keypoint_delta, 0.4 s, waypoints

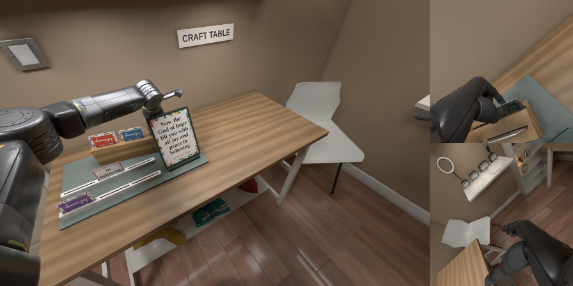R 395 187 229, -6 47 88, 89 42 -16, 96, tips 15 -12 123, 21 106 124, 4 106 125, -13 107 122, -28 104 102. L -242 444 605, 3 100 -2, 44 -3 -90, 0, tips 15 -41 124, 17 -53 125, 6 -45 63, -10 -43 56, -22 -42 51. Base. Camera 538, -1 67 74, 100 2 0

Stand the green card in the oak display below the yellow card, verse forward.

R500500500500500500500500500 L500504500t501492497i501508497m500500500r500501500l501500500 B500500500
